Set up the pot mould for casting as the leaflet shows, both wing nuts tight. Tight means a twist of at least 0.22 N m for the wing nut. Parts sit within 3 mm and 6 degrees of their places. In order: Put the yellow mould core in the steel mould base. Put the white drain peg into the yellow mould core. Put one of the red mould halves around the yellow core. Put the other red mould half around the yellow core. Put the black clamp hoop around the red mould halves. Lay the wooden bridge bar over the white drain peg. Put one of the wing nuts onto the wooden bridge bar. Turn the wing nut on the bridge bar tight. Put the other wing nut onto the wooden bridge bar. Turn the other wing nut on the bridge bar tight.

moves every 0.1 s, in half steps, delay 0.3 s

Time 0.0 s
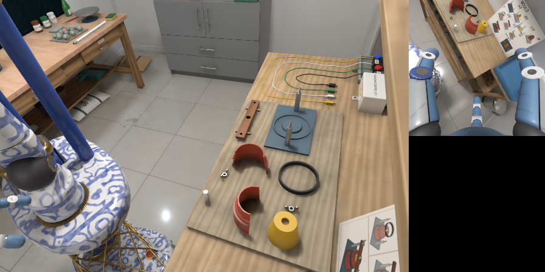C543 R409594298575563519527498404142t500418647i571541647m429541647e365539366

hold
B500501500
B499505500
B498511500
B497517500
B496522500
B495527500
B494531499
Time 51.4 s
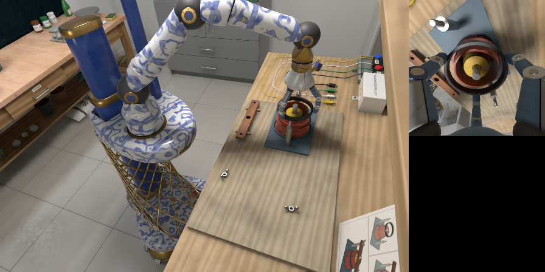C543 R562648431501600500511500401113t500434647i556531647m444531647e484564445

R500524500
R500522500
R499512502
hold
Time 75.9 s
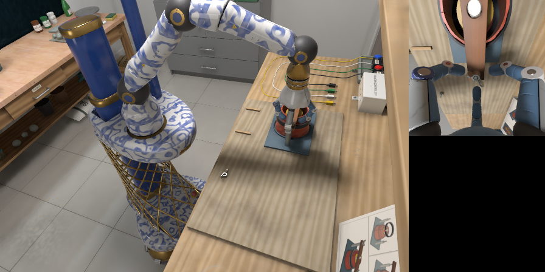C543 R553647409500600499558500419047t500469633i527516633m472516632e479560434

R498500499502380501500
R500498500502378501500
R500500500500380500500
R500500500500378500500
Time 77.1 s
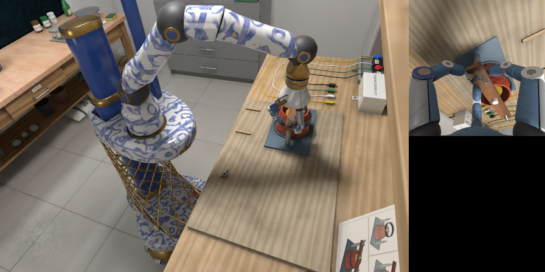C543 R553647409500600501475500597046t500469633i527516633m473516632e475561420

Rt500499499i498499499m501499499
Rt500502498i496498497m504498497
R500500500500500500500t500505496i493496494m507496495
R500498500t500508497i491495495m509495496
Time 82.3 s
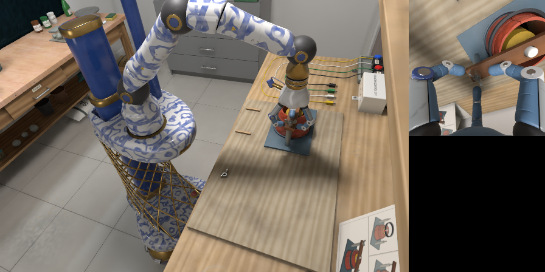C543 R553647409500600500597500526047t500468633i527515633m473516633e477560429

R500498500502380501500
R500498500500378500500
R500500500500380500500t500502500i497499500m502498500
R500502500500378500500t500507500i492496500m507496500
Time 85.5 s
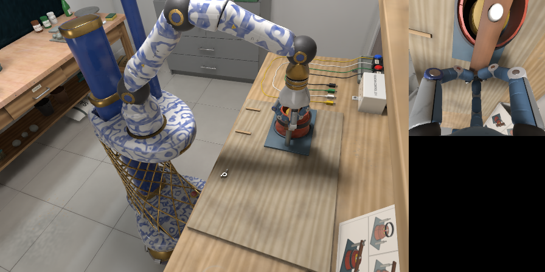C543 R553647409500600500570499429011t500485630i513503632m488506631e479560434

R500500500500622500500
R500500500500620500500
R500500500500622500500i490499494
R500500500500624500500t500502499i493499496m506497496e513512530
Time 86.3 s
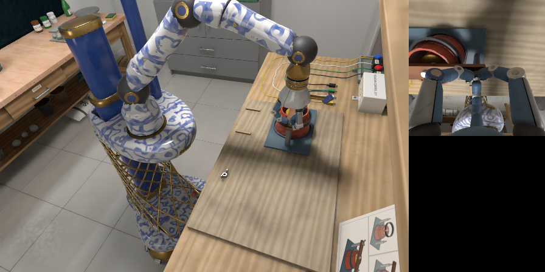C543 R553647409500600501414500448011t500486631i513504633m488507632e482562444

R500500500500500500500t500497500i502503500m497501500
R500502500500480500500t500497500
R497500501500438500500t500492501i508508500m492505500
R498500499500400500500t500487501i514512499m489507500
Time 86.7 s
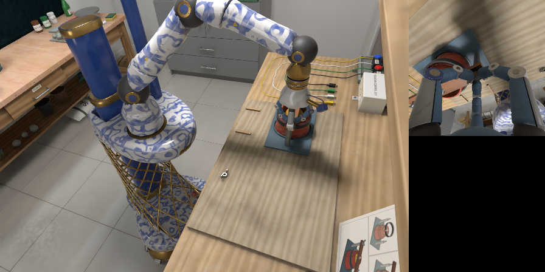C543 R553647409500600500401500487015t500484631i515503633m486507632e484564447

R500498500500384500500t500488501i512511499m489507500
R500500500500378500500i506506500
R500500500500378500500t500497501
R500498500500380500500
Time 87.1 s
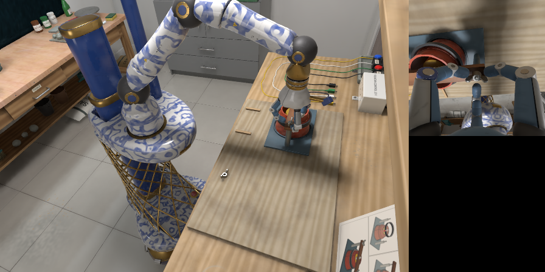C543 R553647409500600500420500440036t500474632i524512632m478513632e483563445

R500498500502378501500
R500500500502378501500
R501500498501380498500
R500498500501380498500
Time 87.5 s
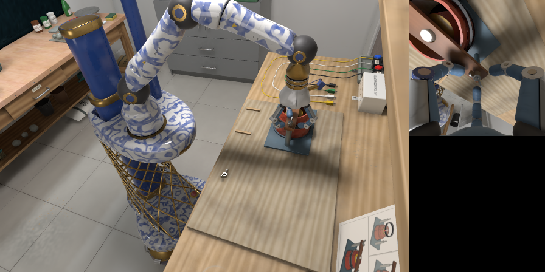C543 R553647409500600499498499400047t500469633i528516632m473516632e481561440

R498498499500380500500
R500500500499380502500
R500500500502380501500
R500500500502380501500
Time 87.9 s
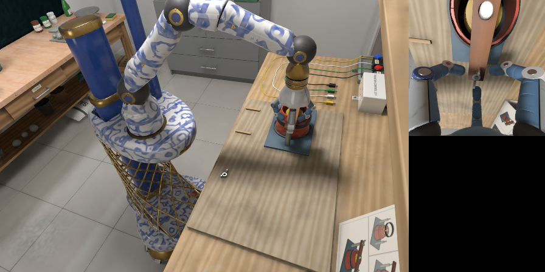C543 R553647409501600499569499427047t500469633i528516632m473516632e479560435

R498500499500380500500
R500500500500380500500
R500500500500380500500
R500500500500380500500
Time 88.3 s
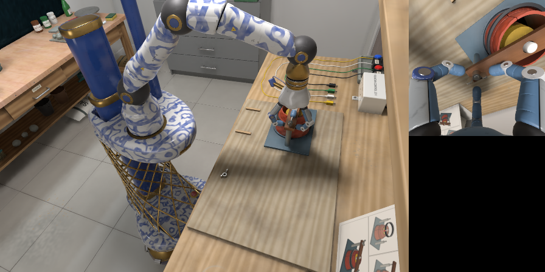C543 R553647409501600500598499519047t500469633i528516632m473516632e477560429

R500500500500380500500
R500498500502378501500
R500498500502380501500e498504483
R500500500500380500500t500502500i497498500m503498500
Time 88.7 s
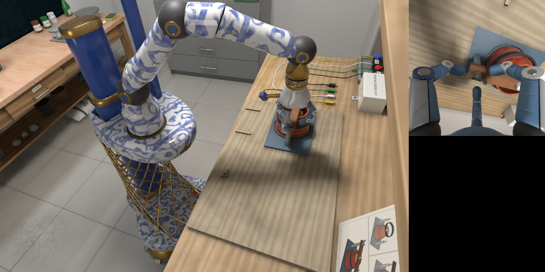C543 R553647409501600500548500588047t500469633i528516632m473516632e476560424

R500500500500380500500t500508500i492496500m508496500
R498500499500392500500t500511500i490494500m510494500
R498500499500436500500t500511500i490494500m510494500
Rt500511500i490494500m499500500
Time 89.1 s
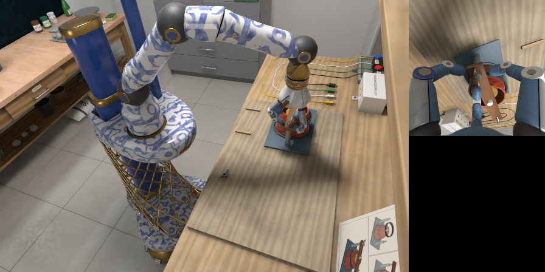C543 R553647409500600501462499592044t500470633i526515632m474515632e475561420

R501500498500498500500t500498499i500500499m502499498
Rt500497498i500500497m505497496
Rt500498497i498499495m509495494
Rt500502497i496498496m509494494
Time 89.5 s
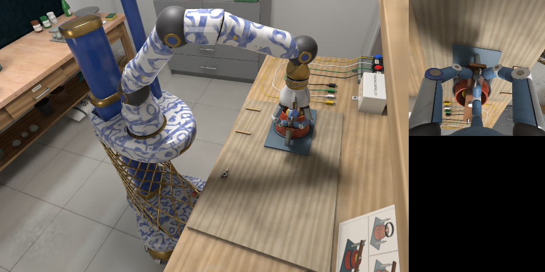C543 R553647409500600501429499570024t500482633i516509633m480512634e475562417

R499498497500502500500t500505498i494496497m511493494
R497498496500536500500t500507497i492496496m513492492
R499498497500584500500t500506498i493495497m510493494
R503498499498614499500t500506498i493495496m508493495
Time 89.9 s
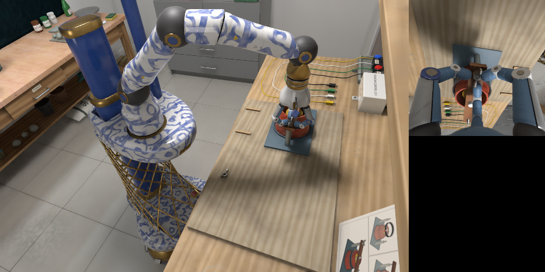C543 R553647410500600501429499570022t500481630i514508628m482512632e475562417

R503498499498624499500i492495496
R503500499500626500500t500506498i491495495m508492495
R504500497500624500500
R502500497500626500500
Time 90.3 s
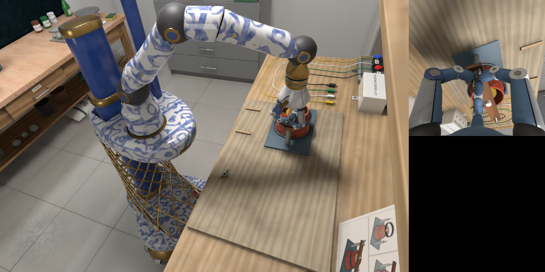C543 R553647410500600500482500598011t500486629i511506629m490509629e475561420

R502502497498624499500t500507497i490495494
R502502497498626499500
R502502497501626498500
R502502497501626498500
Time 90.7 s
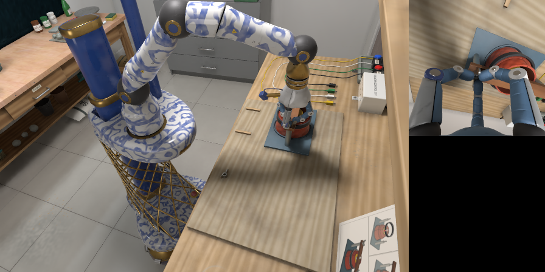C543 R553647410500600500556500583010t500486630i511506630m490509630e476560425

R502502497500626500500
R502502497500624500500
R500502496498622499500
R499502497498616499500
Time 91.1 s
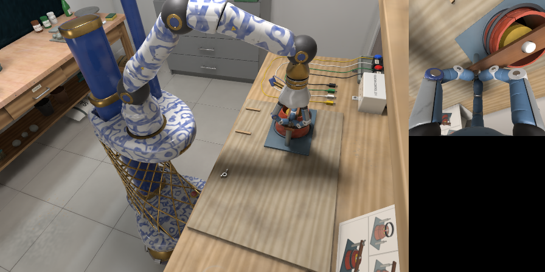C543 R553647409500600500600500495010t500486630i511506630m490508630e477560430

R499502497500606500500
R499502497500596500500
R499502497498594499500
R499502497498596499500
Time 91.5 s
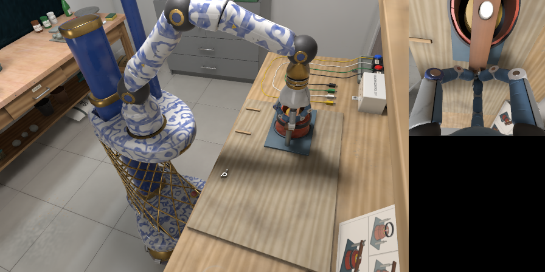C543 R553647409500600500562500422010t500486631i511506630m490508631e479560434

R499502497500596500500
R498502499500596500500
R500502500500596500500
R500502500499596502500t500507495i489498493m507491493e510508526
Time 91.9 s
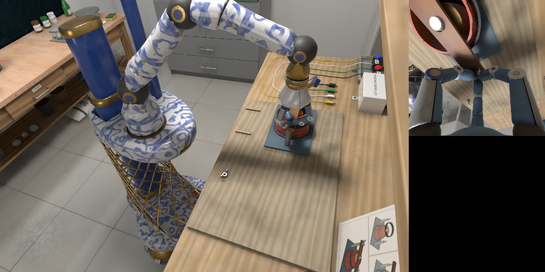C543 R553647409500600500499500400010t500485631i511505630m490508631e480561438

R500502500497594501500
R499502502497568501500i489500493m504488493
R499502502500532500500t500508495i490500494m502487494
Rm499487497
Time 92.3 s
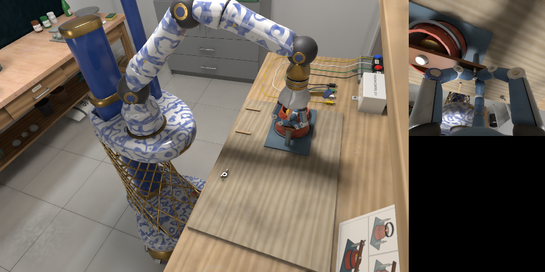C543 R553647409499600500436500423010t500485631i511503630m493511630e482562442

Rt500507496i496497497m502490497
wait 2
R500502500497454501500t500505497i497499498m502495497
R502502501497410501500t500501499i499500499m500498499
R499500502500406500500t500499500i501501500m499502500
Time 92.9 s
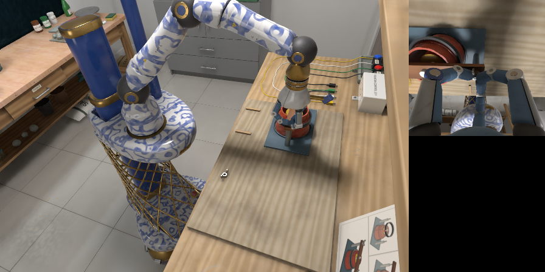C543 R552647409500600501421500439007t500485631i507503627m496511628e482562444

R497500501502428501500t500498501i502501501
R500500500500460500500t500497500i502501500m498502500
R502500501500484500500t500496500i502501500m498502500
Rt500492501i509505502m491503502
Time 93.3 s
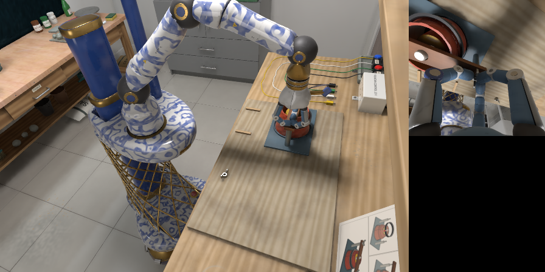C543 R553647409500600500458500409007t500485631i507504627m495511628e481561441

Rt500488501i518510504m484504503
Rt500489502i522512504m483503503
Rt500493502i513507503m487502503
R498496499t500498501i504502502m493500502
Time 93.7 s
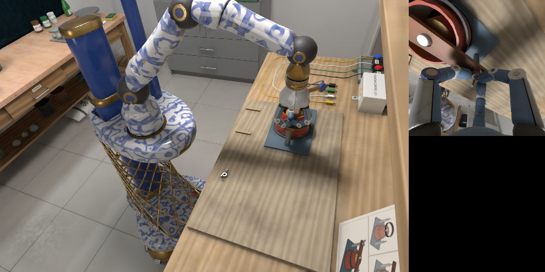C543 R553647409500600500476500403013t500481631i509506627m494513628e481561440

R498478499m496500501
R493462496500496500500t500500499i497499500m501497500
R460468482500478500500t500503499i496498500m503497500
R424490464500460500500i496498500m503498500
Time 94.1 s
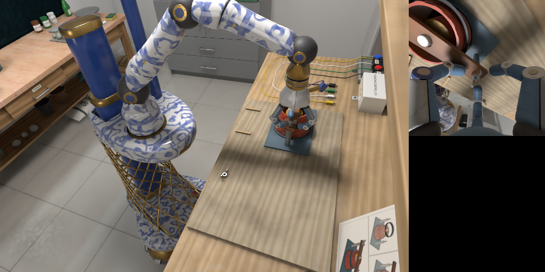C543 R553647409500600500476500403045t500469633i528516632m476516632e481561440

R399510452500448500500t500503500i497498500
R391526450502444501500t500502499i498499499m502499499
R388536451502442501500t500505498i494497497m506496497
R389538449502444501500t500501500i499499500m501499500
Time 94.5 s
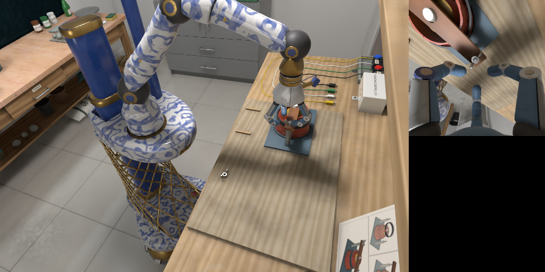C543 R545642405500600500491500400039t500471632i524514632m477513632e474555439

R391540450499444502500t500503499i495497498m504497498
R394544452499444502500t500499502i502501502m497502502
R401554456502446501500t500499501
R417562460502454501500
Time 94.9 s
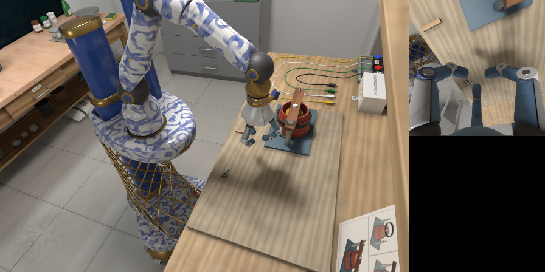C543 R521649394500600501532500405031t500475631i520512631m481511631e460548434

R448560475499466502500
R478550490499480502500
R494530499
R498510499500498500500
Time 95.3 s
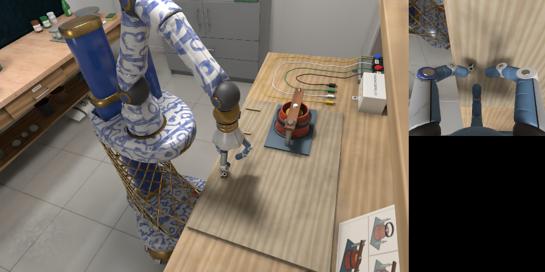C543 R502658385500600501562501422034t500475632i521512632m479512632e454546428

hold
hold
hold
hold
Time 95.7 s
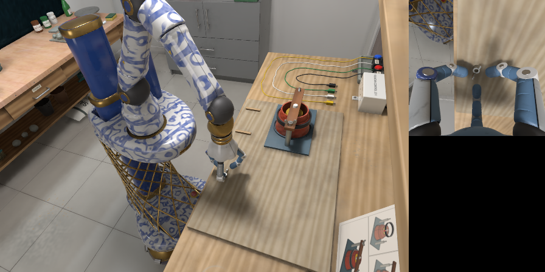C543 R497667383499600501572501430035t500474632i522513633m478513633e456548426

R501514498498498499500t500503500i498499500m502499500
R502530497498496499500i497498499m503499499
R499536497i498499500m502499500
R498530499t500501499i498499499m502499499
R500518500t500503499i496497498m504497498
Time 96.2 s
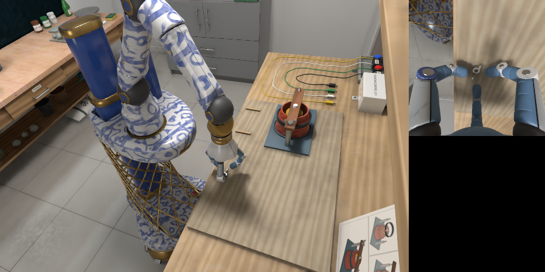C543 R497668383500600500572500431034t500475632i522513633m478513633e457548425

Rt500504500i496498500m504498500
Rt500509501i492495501m508496501
Rt500499500i500500501m500500501
Rt500502499i496498498m504498498
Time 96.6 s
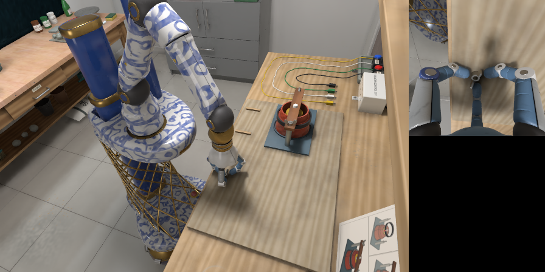C543 R497674383500600500573500432028t500478632i519511632m481511632e460550423

Rt500504497i493496495m507496495
Rt500507498
Rt500499501i499499502m501499502
Rt500499500i501501501m499500501
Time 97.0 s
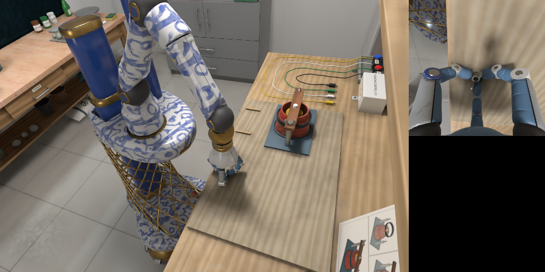C543 R497674383500600500573500432019t500481632i514508632m485509632e460550423

Rt500501499i499499499m502498499
Rt500505497i496497496m505497496
Rt500504498
Rt500505499i495497498m505496497
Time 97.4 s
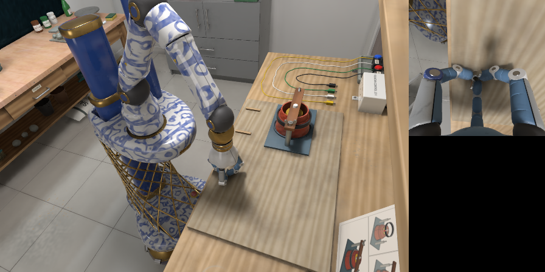C543 R497674383500600500573500432013t500483632i511507631m488507632e460550423

Rt500505498
hold
Rm505496496
R500498500
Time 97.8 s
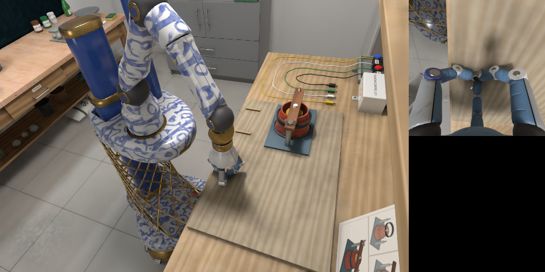C543 R497674383500600500573500432011t500484631i511506630m489507631e460550423

R500478500500498500500
R506456506500490500500
R526442526500462500500
R552436550500432500500
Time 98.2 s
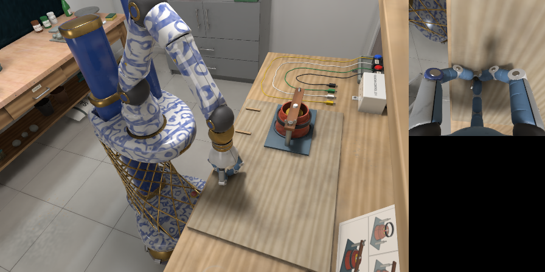C543 R497674383500600500573500432011t500484632i510506631m489507631e460550423

R569442564500412500500
R574454569500406500500
R575462570502402501500
R575466570502402501500
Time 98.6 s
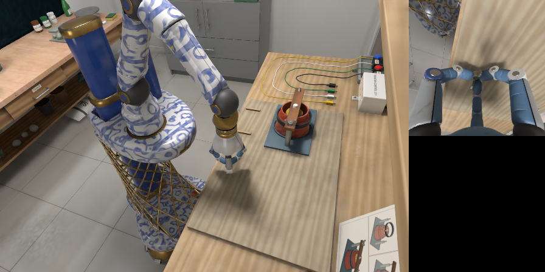C543 R503663388500600500589500454011t500484632i510506631m489507631e455547428

R575468570500402500500
R577468571500402500500e527510513
R574470572500402500500
R576470573503400499500
